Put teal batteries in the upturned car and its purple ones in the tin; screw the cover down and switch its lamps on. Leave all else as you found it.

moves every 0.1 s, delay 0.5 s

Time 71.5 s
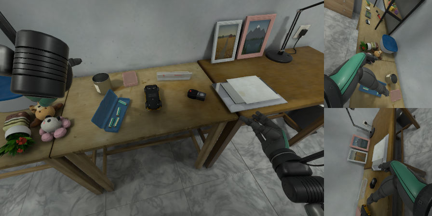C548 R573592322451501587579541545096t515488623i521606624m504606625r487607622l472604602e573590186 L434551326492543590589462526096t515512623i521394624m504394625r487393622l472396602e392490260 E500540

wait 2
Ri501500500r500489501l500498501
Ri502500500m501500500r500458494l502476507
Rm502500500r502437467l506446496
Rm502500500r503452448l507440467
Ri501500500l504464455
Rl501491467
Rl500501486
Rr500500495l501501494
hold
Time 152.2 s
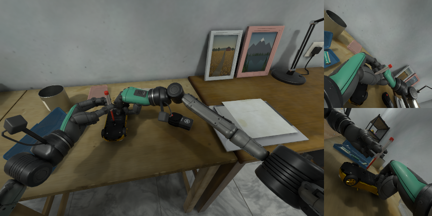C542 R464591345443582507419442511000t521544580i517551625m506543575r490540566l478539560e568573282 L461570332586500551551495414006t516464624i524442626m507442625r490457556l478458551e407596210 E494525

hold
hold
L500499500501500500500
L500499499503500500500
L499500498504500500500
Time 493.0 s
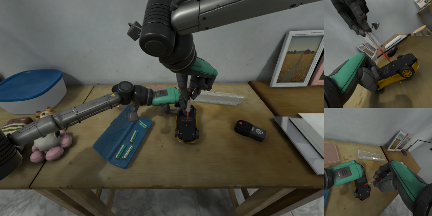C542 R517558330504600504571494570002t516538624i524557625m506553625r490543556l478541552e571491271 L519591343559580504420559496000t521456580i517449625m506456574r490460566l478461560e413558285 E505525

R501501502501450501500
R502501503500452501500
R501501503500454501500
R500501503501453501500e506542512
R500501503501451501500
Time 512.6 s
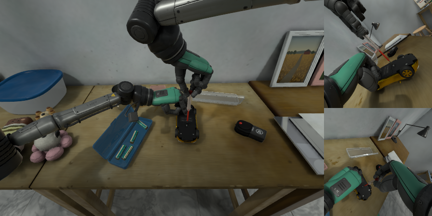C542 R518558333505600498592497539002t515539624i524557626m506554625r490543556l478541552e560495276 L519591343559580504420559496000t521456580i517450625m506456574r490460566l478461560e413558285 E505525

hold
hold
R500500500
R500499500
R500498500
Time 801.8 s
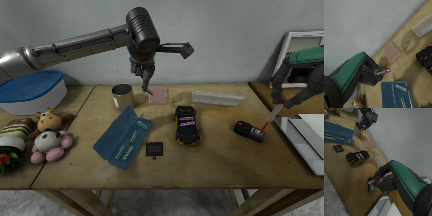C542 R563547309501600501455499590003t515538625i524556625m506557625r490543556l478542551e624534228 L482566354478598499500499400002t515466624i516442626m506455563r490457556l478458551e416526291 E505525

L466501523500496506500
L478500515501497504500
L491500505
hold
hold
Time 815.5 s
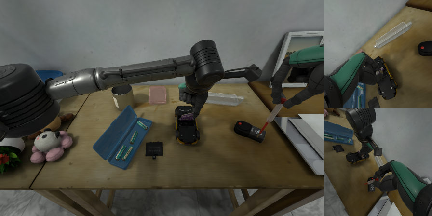C542 R563547308501600501455499590003t515538625i524555625m507556625r490543556l478542551e624534228 L523578334499600491494491401001t515465624i516441626m507456565r490458557l478459552e438533296 E505525

L463491520502497498500e473500490
L463495522502497499500e476501490
L464498523501497499500e480502491
L464500524500497498500e481502491
L464500525500496498500
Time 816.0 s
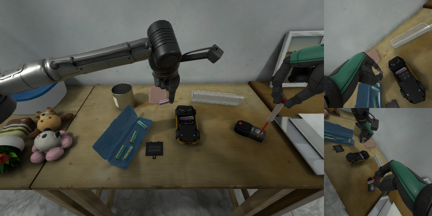C542 R563547308501600501455499590003t515538625i524555625m507556625r490543556l478542551e624534228 L504570343503600498497498400001t515465624i516441626m507456565r490458557l478459552e422530293 E505525

L464500525501496498500
L464500525501496498500
L464500524501497498500
L464500524500497499500
L464500524500497499500
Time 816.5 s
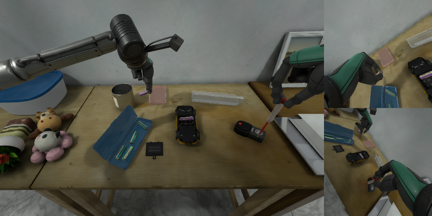C542 R563547308501600501455499590003t515538625i524555625m507556625r490543556l478542551e624534228 L486569355506600500502499400001t515465624i516441626m507456565r490458557l478459552e410531288 E505525

L466500523501496498500e494498496
L478500515
Rt501512496
hold
hold
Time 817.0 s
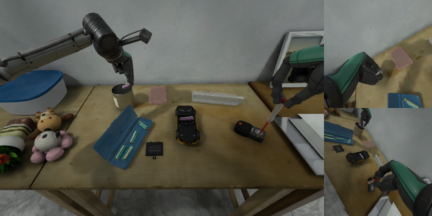C542 R563547308501600501455499590003t515538625i524555625m507556625r490543556l478542551e624534228 L469569368508600500508499400001t515465624i516441626m507456565r490458557l478459552e404533285 E505525

hold
L500511500
L500522500t502493498r500499500
L500528500
L499525500
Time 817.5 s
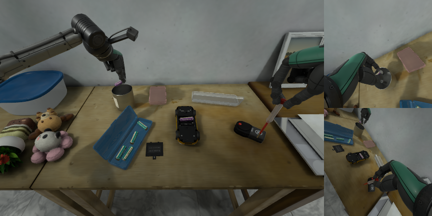C542 R563547309501600501455499590003t515538625i524555625m507556625r490543556l478542551e624534228 L461569373510599501511500401001t515465624i516441626m507456565r490458557l478459552e402532284 E505525

L499521500
L500516499
L500509499
hold
hold
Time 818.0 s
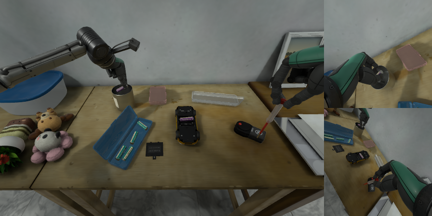C542 R563547309501600501455499590003t515538625i524555625m507556625r490543556l478542551e624534228 L461578373510599501511500401001t516465624i516441626m507456565r490458557l478459552e402535284 E505525

hold
Lt500497499i500504499
Lt500501500i500501500
Li500499500
Lt500501500i500498500
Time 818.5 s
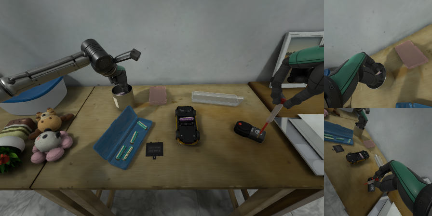C542 R563547309501600501455499590003t515538625i524555625m507556625r490543556l478542551e624534228 L461583373510599501511500401001t516465624i516441626m507456565r490457557l478459552e402538283 E505525

Lt500502500i500497500
Lt500503500i499496500m500500501r500500501l500500501
Lt500503500m500502503r500502503
Lt499502500m500502504r500502504l501502505
Lm500502504r500501503l500501504
Lm500500502r500500502l500500502
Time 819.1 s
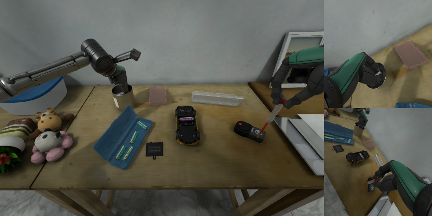C542 R563547309501600501455499590003t515538625i524555625m507556625r490543556l478542551e624534228 L461583373510599501511500401003t516466625i516440626m507456565r490457557l478459552e402538283 E505525

Lm500500502r500500502l500500502
Lm499500502
Lm499500502r500500502
Lm500500502r500500502l500500502
Lm500499502
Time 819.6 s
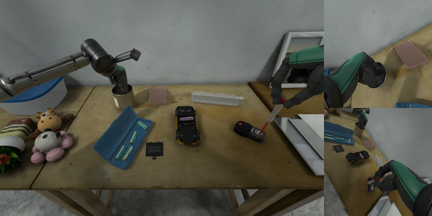C542 R563547309501600501455499590003t515538625i524555625m507556625r490543556l478542551e624534228 L461583373510599501511500401007t515470625i515436626m507458569r490459561l478460556e402538283 E505525

Lr500500502
Ll501501501
Lm500499501
Lm500499501
L500498500
L500488500
L500476500
L501468500
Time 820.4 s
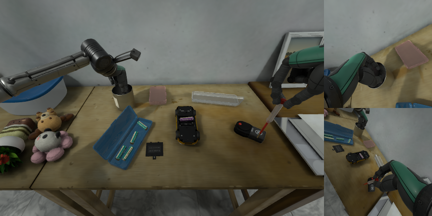C542 R563547309501600501455499590003t515538625i524555625m507556625r490543556l478542551e624534228 L461583373510599501511500401008t515470625i515436626m506457573r490459566l479461560e402538283 E505525

L501470499e502486503
L500480499
hold
hold
hold
hold
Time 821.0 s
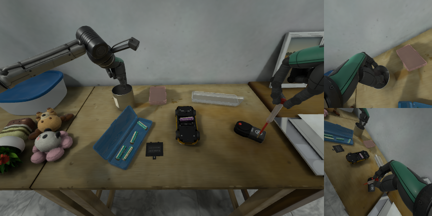C542 R563547309501600501455499590003t515538625i524555625m507556625r490543556l478542551e624534228 L461574373510599501511500401008t515470625i515436626m506457574r490459566l479461560e402536284 E505525

L514498490500512502500t500505500i500496500
L529496480501524503500t500511500i500490500
L537494474501531504500t500515500i500486500
L536494474501531504500t500517500i500483500
L536495474501532504500t500517500i500483500
L536498475501531503500e504499502
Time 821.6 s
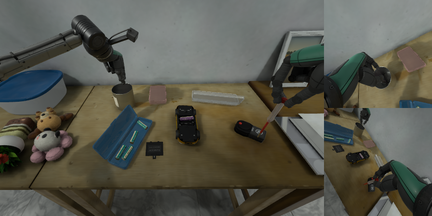C542 R563547308501600501455499590003t515538625i524555625m507556625r490543556l478542551e624534228 L461570373510599501511500401008t515470625i515436626m506457574r490459566l479461560e402533284 E505525

L536501477502531501500e505501503
L536504478502531499500
L536509480502531498500
L536512483503531496500
L535516485503531495500
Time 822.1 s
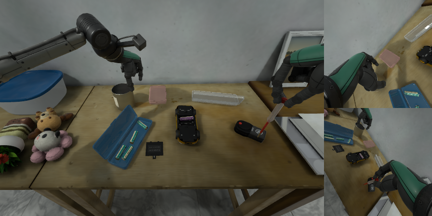C542 R563547308501600501455499590003t515538625i524555625m507556625r490543556l478542551e624534228 L477568361503600499463501407040t515491625i515415626m506456574r490459566l479461560e402533284 E505525

L535517486503530494500
L535518486503530494500
L535518486503530494500e525518509
L535518487503531494500e530517509
L533517487502529494500e532516508
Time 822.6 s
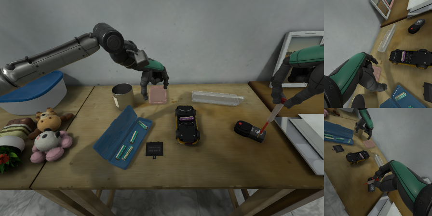C542 R563547308501600501455499590003t515538625i524555625m507556625r490543556l478542551e624534228 L495571350504600501420504440049t515497625i515409626m506456574r490459566l479461560e406537286 E505525

L522512491501519495500
hold
L500499500
Rt503512496i498494498m499495497
hold
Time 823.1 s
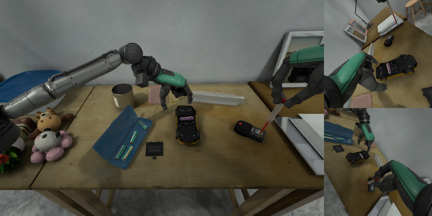C542 R563547308501600501456499590003t515538625i524555625m507556625r490543556l478542551e624534228 L513580343515599500402515489049t515497625i515409626m506456574r490459566l479461560e418546290 E505525

L500504500
L499511499501500501500
L499517499
L499517499
L500514500
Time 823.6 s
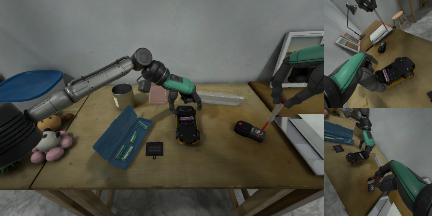C542 R563547308501600501455499590003t515538625i524556625m506556625r490543556l478542551e624534228 L519583340519598498402520506049t515497625i515409626m506456574r490459566l479461560e424549291 E505525

Rt501511496 L500511500
L500508500
hold
hold
hold
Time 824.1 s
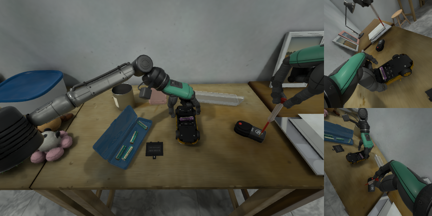C542 R563547308501600501455499590003t516539625i523556626m506556625r490543556l478542551e624534228 L519589340519598499402519506049t515497625i515409626m506456574r490459566l479461560e423552291 E505525

hold
L500498499
hold
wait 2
Rt500511496m500496498 Lt500499500
Lt500493500i500506500
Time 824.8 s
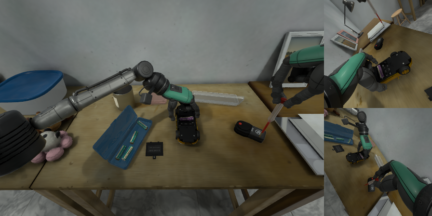C542 R563547308501600501455499590003t515539624i523556626m506556625r490543556l478542551e624534228 L519592340519598499402519506049t515497625i515409626m506456574r490459566l479461560e424553290 E505525

Lt500489500i500509500
Lt500490500i500509500
Lt500492500i500509500
Lt500500499i500501500r500500499l500500499
Lt501495499i501504499m500500497r500500497l500500497
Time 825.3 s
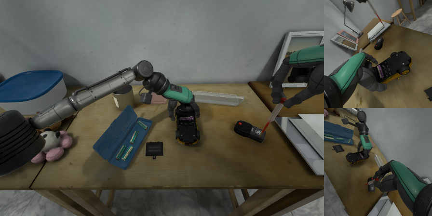C542 R563547308501600501455499590003t515539624i523556626m506556625r490543556l478542551e624534228 L519592340519598499402519506048t515496625i515410626m506456574r490459566l479461560e423553290 E505525

Ll501500497
Lt500491499i500509499m500500497r500500497
Lt500490500i500509500m500500497r499500497l501499497
Li500509500m500500497
Lm500500497r500500497l500500498
